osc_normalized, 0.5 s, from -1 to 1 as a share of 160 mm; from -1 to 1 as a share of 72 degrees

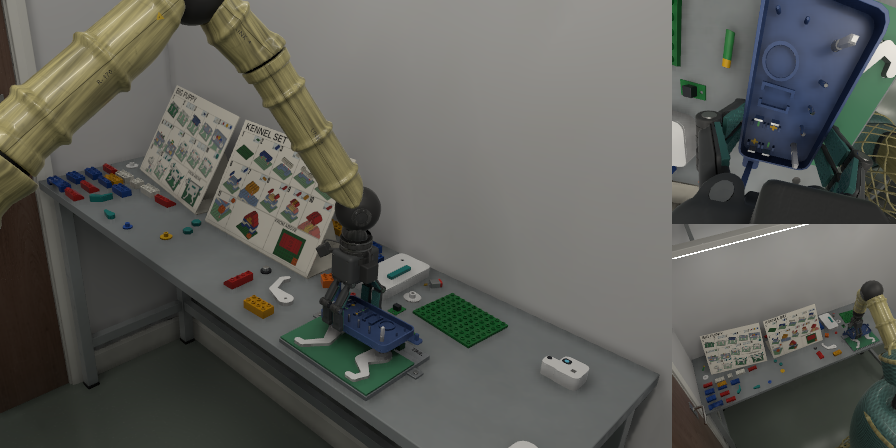R 654 -580 55, -1 0 -100, -95 32 0, 95. Base. Camera -354 -1053 781, 80 41 -43, 47 -88 3

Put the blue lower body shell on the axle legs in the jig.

[0.003, 0.000, -0.076, 0.000, 0.000, 0.000, -0.55, 0.000, 0.000, 0.000]
